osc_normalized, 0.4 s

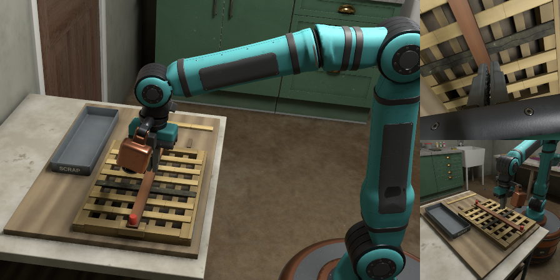R 684 6 871, -1 0 -100, -98 19 1, 4. Camera 585 1082 1621, -3 -85 -52, -100 -1 8

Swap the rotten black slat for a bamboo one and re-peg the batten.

[0.068, -0.148, 0.002, 0.004, -0.002, 0.139, 0.16]
